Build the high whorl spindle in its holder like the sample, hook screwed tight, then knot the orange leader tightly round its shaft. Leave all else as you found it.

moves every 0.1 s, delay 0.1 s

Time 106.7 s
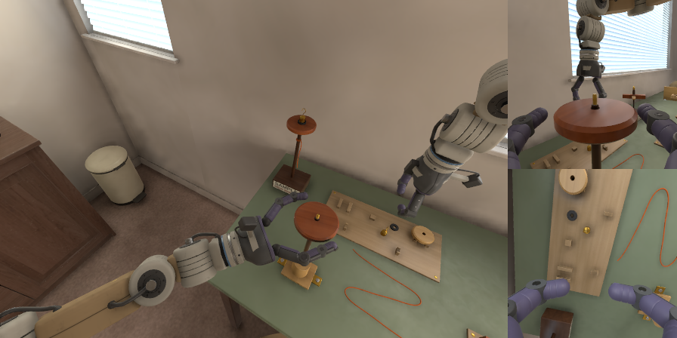C546 R591620337498600507470506405037t500471632i500524630e622529293 L527598311595486529529500404095t500556646i500444647e415598257 E488546

R531546514498479497500e493527512 Li500512500
R526548512498479497500e489527516 Li500512500
R521545510498481498500e485524518 L499498499t500503500i500507500
R514533507499486499500e487520514 Lt500493500i500521498
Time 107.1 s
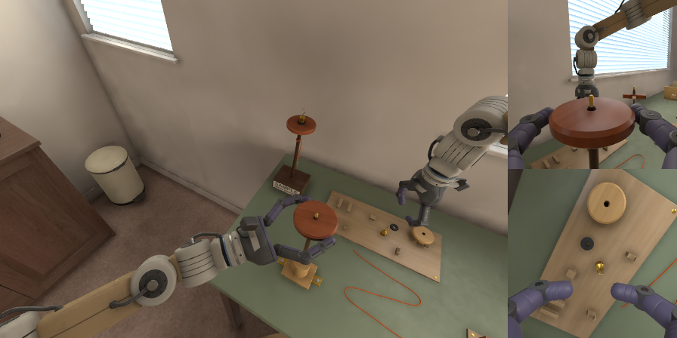C546 R603640342499600501499501400036t500473630i500525630e618539298 L528597311595486529530500404079t500549646i500454647e415598257 E488546

R509521504499491499500e490516508 L499498499t500481499i500532495
R503508501500496499500 Lt500476498i500531494
R500502500 Lt500470496i500535492
hold
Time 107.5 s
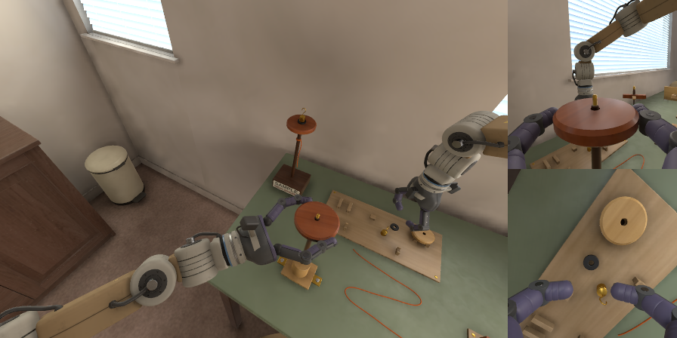C546 R606646343500600500507500400036t500473630i500526630e616543300 L528597311595486529530500404076t500549646i500457646e415598257 E488546

Li500536492
Lt500473496
R499500499i500499500
R499505498500501500500t500502500i500496499
R499513498500503500500t500500501i500499500
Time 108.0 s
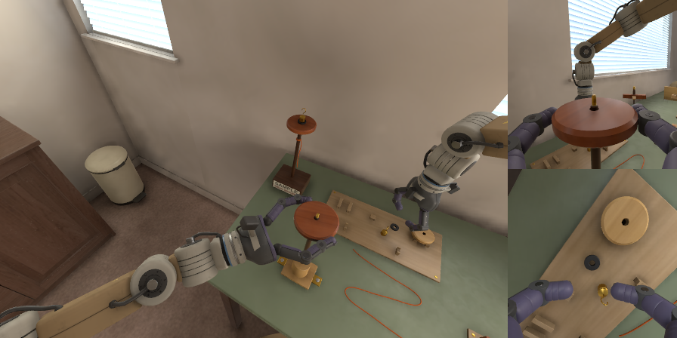C546 R606647343500600500507500400035t500473630i500525630e616544300 L528597311595486529530500404076t500549646i500456647e415598257 E488546

R500523499501505500500t500501500
R500528499501505500500i500502501
R500525499501504500500
R500518499i500501500
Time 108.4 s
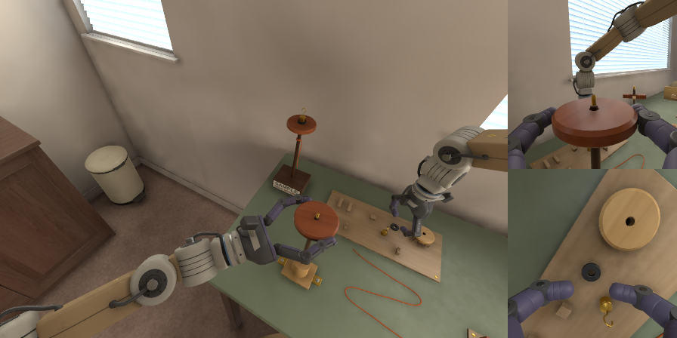C546 R606658343500600500501500400033t500475630i500525631e612551302 L528597311595486529530500404076t500549646i500456647e415598257 E488546

R500509499500501500500
R499504499
hold
hold
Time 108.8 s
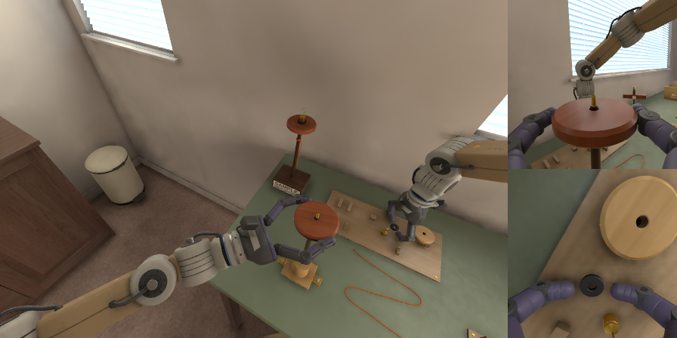C546 R606662343500600500499500400034t500475630i500525630e611553303 L528597311595486529530500404076t500549646i500456647e415598257 E488546

Rt500505500i500496500
hold
Ri500496500
Rt500502501i500496501
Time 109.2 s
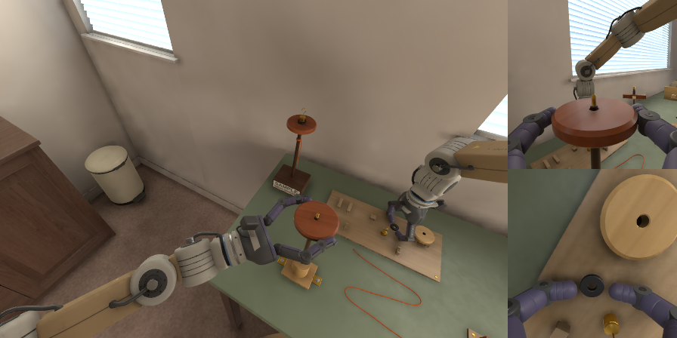C546 R606662343500600500499500400026t500479630i500522630e611553303 L528597311595486529530500404076t500549646i500456647e415598257 E488546

Ri500496501
Rt500502500i500496500
Rt500503500i500495500
Rt500504500i500495500
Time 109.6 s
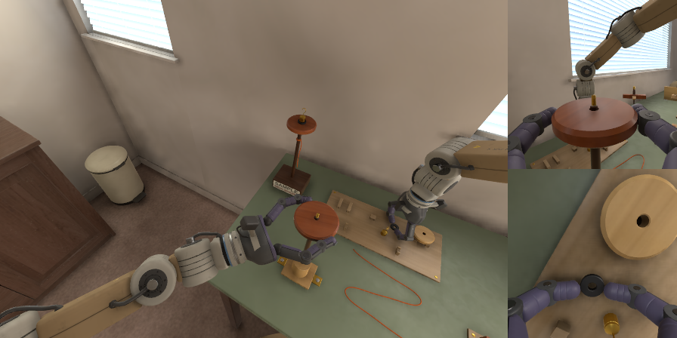C546 R606662343500600500499500400019t500481630i500517631e611553303 L528597311595486529530500404076t500549646i500456647e415598257 E488546

Rt500500499i500498499
Rt500501498i500495497
hold
Rt500504499i500495498
Rt500503499i500497499
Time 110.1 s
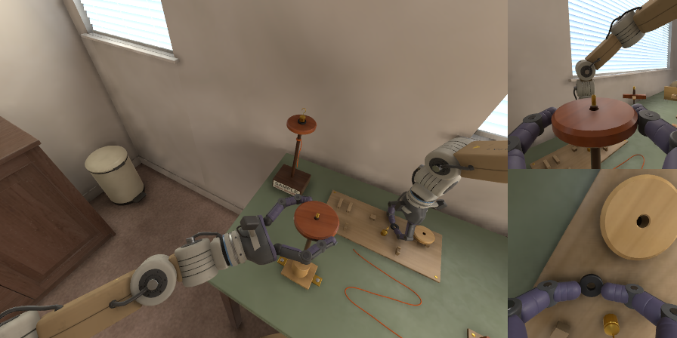C546 R606662343500600500499500400018t500481629i500516630e611553303 L528597311595486529530500404076t500549646i500456647e415598257 E488546

hold
Ri500496499
hold
R499494498
R499488498
R496479498 L499499499
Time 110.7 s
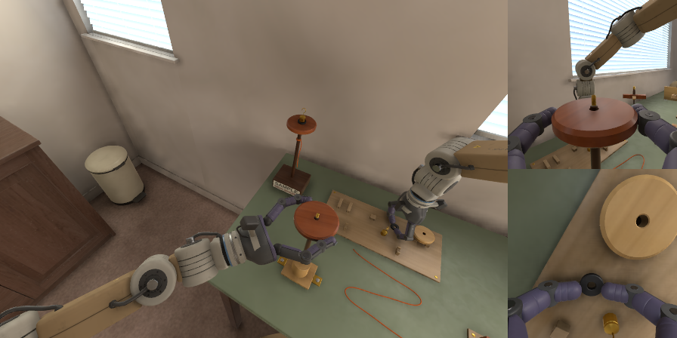C546 R606661343500600500499500400018t500482629i500516630e612552302 L528597311595486529530500404076t500549646i500456647e415598257 E488546

R491469496500501500500 L499500499
R484458492
R478450489500501500500t500503499i500495497 L499500498
R472446488500501500500t500504499i500494497e508473495
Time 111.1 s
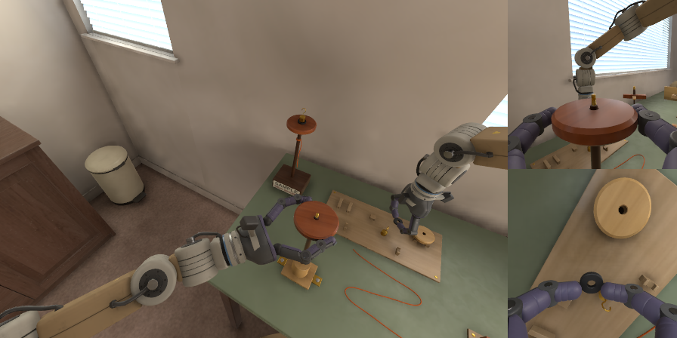C546 R602647341500600501498501400018t500482629i500516630e618543298 L528597311595486529530500404076t500549646i500456647e415598257 E488546

R467447486499502500500t500505499i500493497
R461450484499502500500t500505498i500492496 L499501499
R459454482t500506497i500491496e493478505
R456455481499501500500e487470509
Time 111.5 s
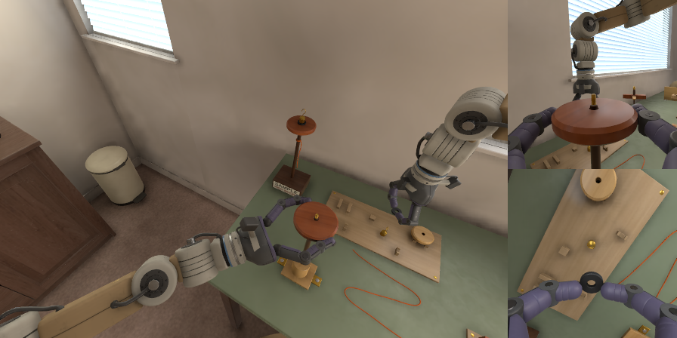C546 R587626335500600502496502400017t500482630i500516630e618533298 L528598311595486529529500404076t500548646i500456647e415599257 E488546

R456457481499502500500i500490496e482467511
R456457481i500490495e477463511
R455457480498502500500e474459509
R454456480e470461508
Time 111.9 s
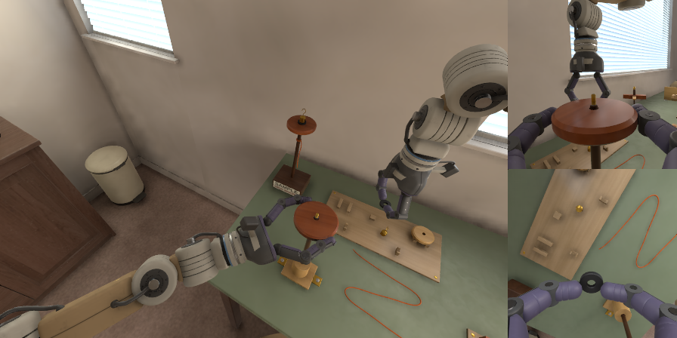C546 R569607328500600502494502400017t500482630i500516631e610517301 L528598311595486529529500404076t500548646i500456647e415599257 E488546

R453458480e468461505
R451464479499502501500e463464504
R449472478
R446481477498501500500
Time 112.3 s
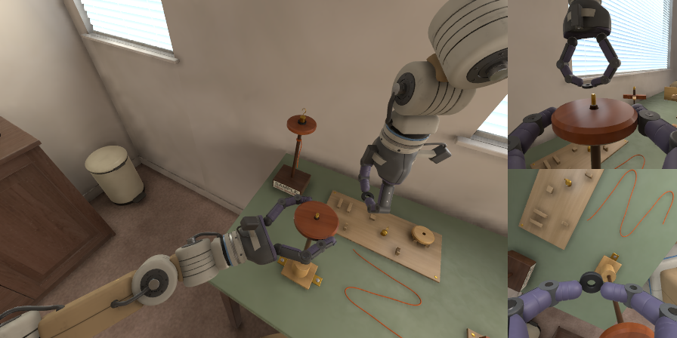C546 R549591320500600502491502400017t500482630i500516631e595502303 L528598311595486529530500404076t500548646i500456647e416598257 E488546

R448491478498501500500
R457498481499501501500
R471502486
R483504491
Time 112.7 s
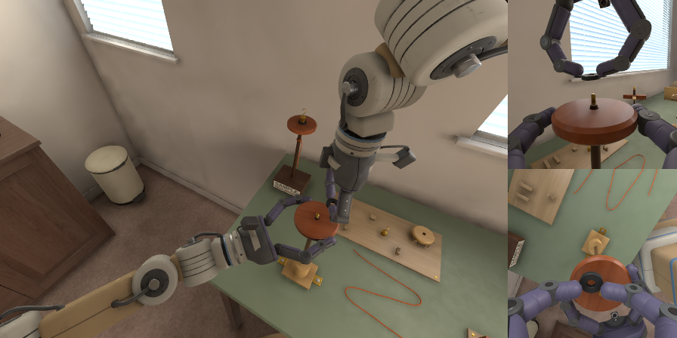C546 R530588312501600501490501401017t500482630i500516631e580499307 L528598311595486529530500404076t500548646i500456647e416598257 E488546

R492503496
R497501498
hold
hold
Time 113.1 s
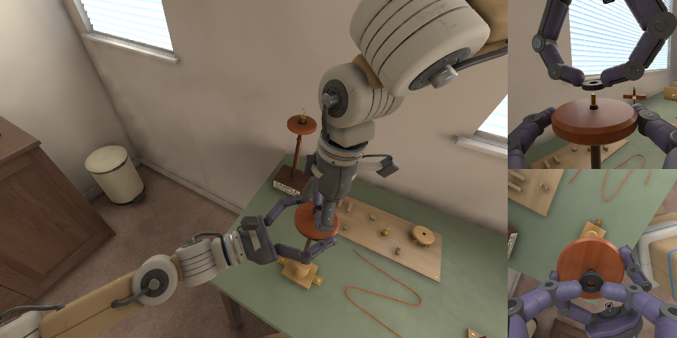C546 R527590310500600500490500401017t500482630i500516631e577500308 L528598311595486529530500404076t500548646i500456647e416598257 E488546

hold
R500499499
R500500500
R501502500
R501503499e498500500
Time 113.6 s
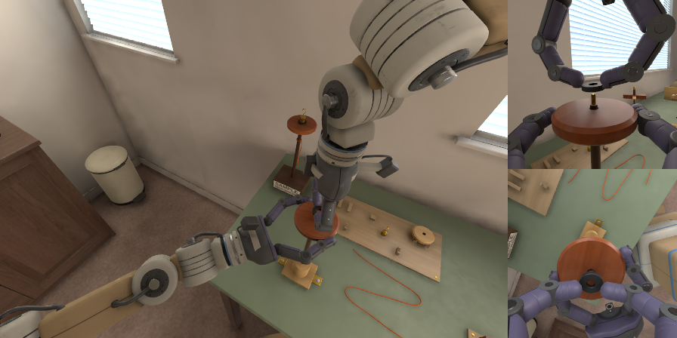C546 R527591311500600500490500401017t500482630i500516631e578500308 L528598311595486529530500404076t500548646i500456647e416598257 E488546

R500504499
R500504499
R500503499
R500503498
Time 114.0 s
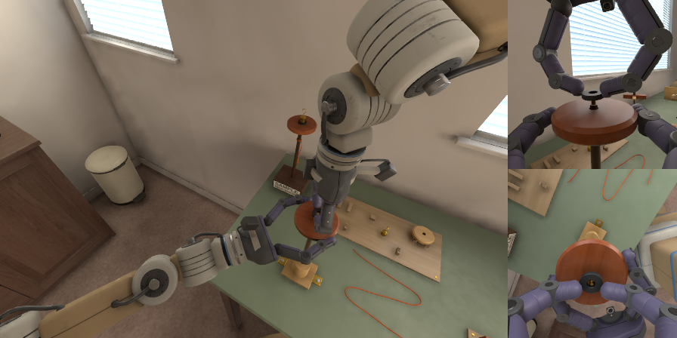C546 R527593311500600500490500401017t500482630i500516631e577501309 L528598311595486529530500404076t500548646i500456647e416598257 E488546

R500504498
R500504499
R499503499
R499502499
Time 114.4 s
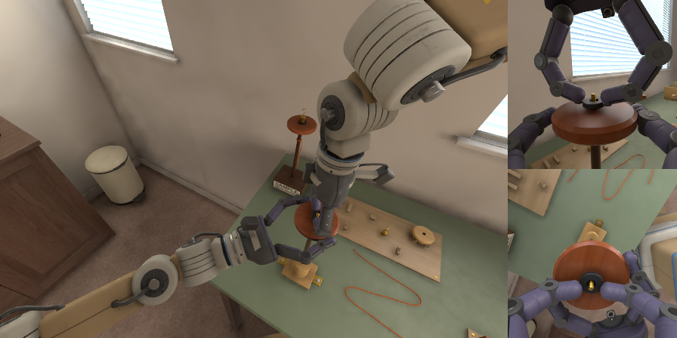C546 R527595311500600500490500401017t500482630i500515631e577502309 L528598311595486529530500404076t500548646i500456647e416598257 E488546

R500501499
hold
hold
Rt500505498i500493497
Rt500501499i500498499
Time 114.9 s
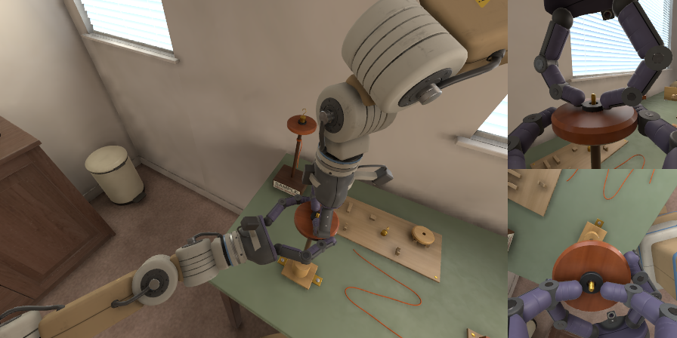C546 R527595311500600501490500401017t500482630i500516631e577502310 L528598311595486529530500404076t500548646i500456647e416598257 E488546

Rt500499500i500501500
Rt500496500i500504500
Rt500494501i500507500
Rt500495500i500507500
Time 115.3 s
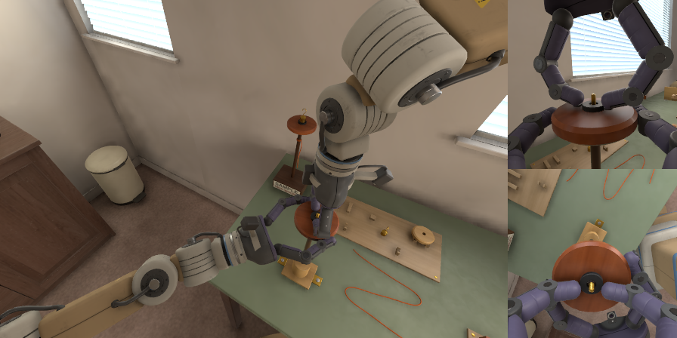C546 R527595311500600500490500401024t500478630i500519631e577503310 L528598311595486529530500404076t500548646i500456647e416598257 E488546

Rt500498500i500504500
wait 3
R500498499
R500493499
R503486500500499500500
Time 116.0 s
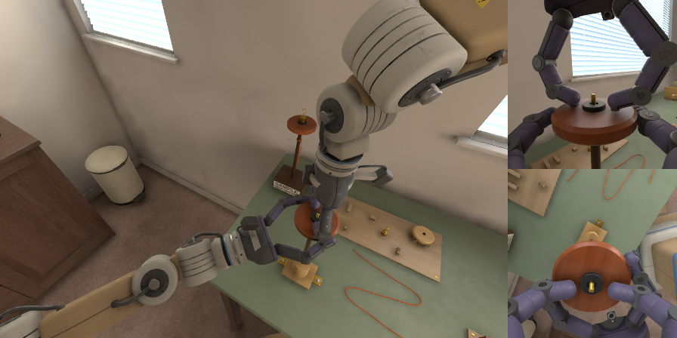C546 R527595311500600500490500401030t500476630i500523631e577502309 L528598311595486529530500404076t500548646i500456647e416598257 E488546

R513481503500495500500
R525481508500491500500
R538489513500486500500
R547499517500481499500
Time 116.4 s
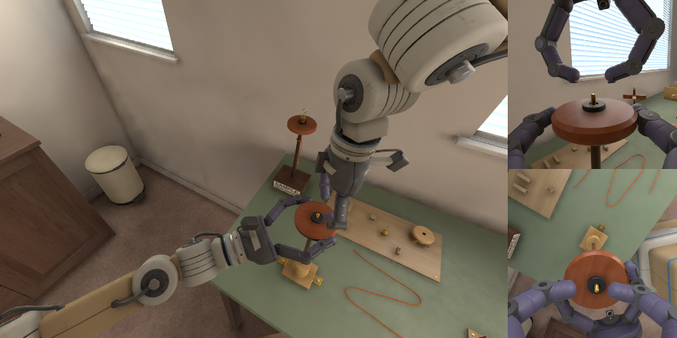C546 R535588314499600500499500400030t500476630i500523631e589500305 L528598311595486529530500404076t500548646i500456647e416598257 E488546

R549512517500479499500e537513491
R547523517500479500500e533519493
R545530517501479499500e530523495
R544534516501479499500e526525496
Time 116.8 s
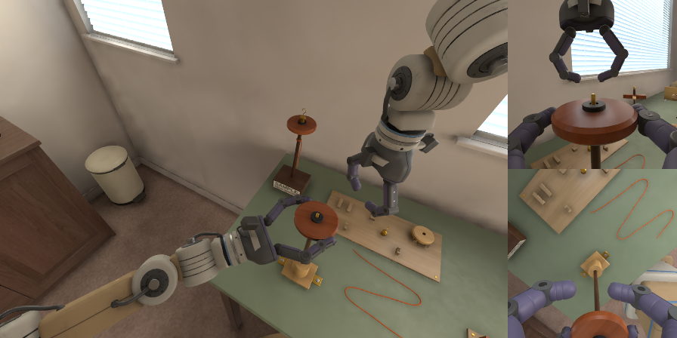C546 R556595321499600499529500404030t500476630i500523631e604508301 L528598311595486529530500404076t500548646i500456647e416598257 E488546

R544536515501478499500
R542536515501478499500e524530495
R542538515501478499500e520533496
R539540515501479499500e517533496
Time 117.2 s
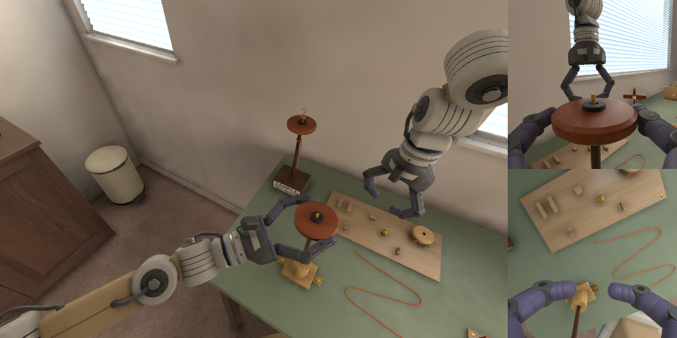C546 R574611329500600499558499419030t500476630i500523631e614520299 L528598311595486529530500404076t500548646i500456647e415598257 E488546

R534543513501479500500e512536498
R530547511501479500500e509538499
R526547509502480499500e504533501
R524546508502481499500e499528503
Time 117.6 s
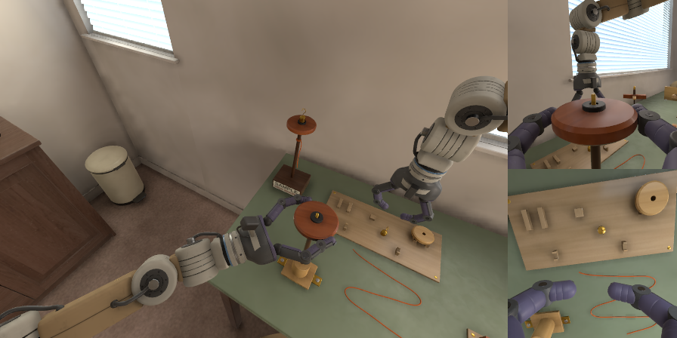C546 R589630334500600498580499440030t500476630i500523631e618535298 L528598311595486529530500404076t500548646i500456647e415599257 E488546

R517534506501486500500e497520503
R509521504501491500500
R503509501
hold
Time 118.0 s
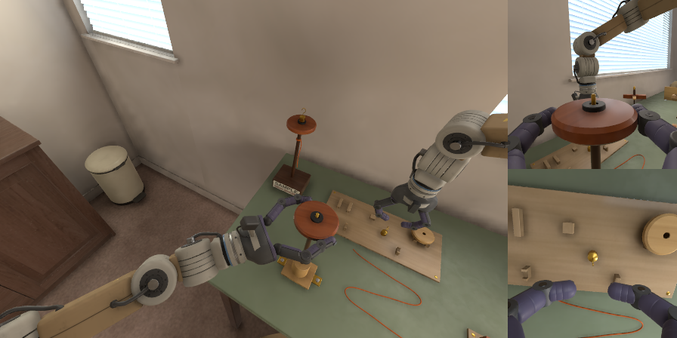C546 R596644336500600499590499456030t500476630i500523631e617541299 L528597311595486529530500404076t500548646i500456647e415598257 E488546

R499498499501500500500
R499498499
R499499499500498500500t500503499i500499499
R499500500500491500500t500502500i500498500
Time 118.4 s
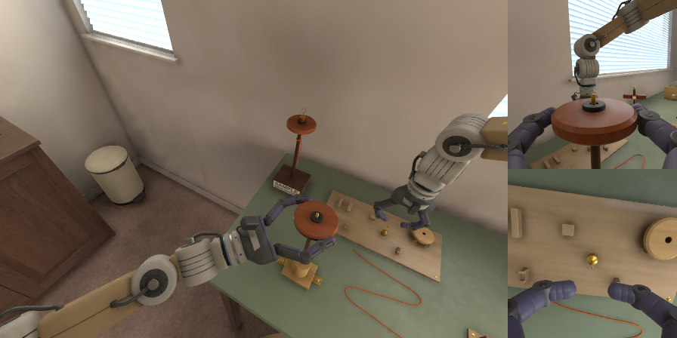C546 R596644337500600500590500456030t500476630i500523631e617541299 L528597311595486529530500404076t500548646i500456647e415598257 E488546

R499501500500482500500
R500503501501468500500e498505502
R501506502501459500500
R502512502501459500500
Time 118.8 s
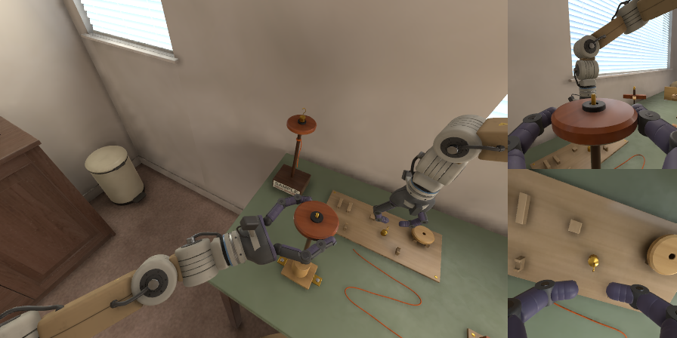C546 R596646337500600500600500490026t500478630i500521631e616542300 L528598311595486529530500404076t500548646i500456647e415598257 E488546

R501518501500466500500
R500525500500479500500
R500527500501491500500
R500521499
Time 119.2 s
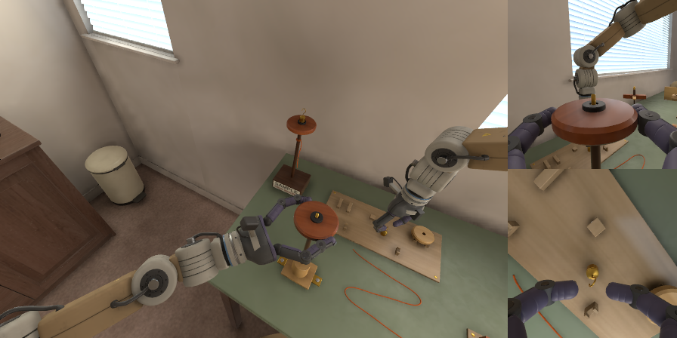C546 R596655338500600500595500531026t500478630i500521631e612547303 L528598311595486529530500404076t500548646i500456647e415598257 E488546

R499514499
R499507499
R499503498
R499500499
